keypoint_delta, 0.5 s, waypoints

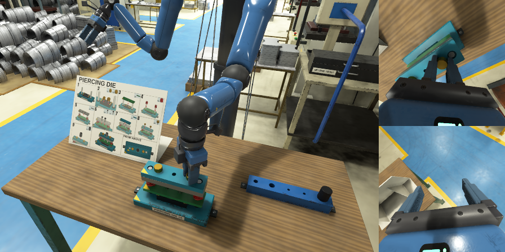R -507 297 1161, -58 70 -43, -60 0 80, 94. L 16 500 458, 0 100 0, 43 0 -90, 25. Base. Camera 650, 1 57 82, 100 -3 0

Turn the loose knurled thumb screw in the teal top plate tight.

R500500500 L501500499466501526531501475 B500500500
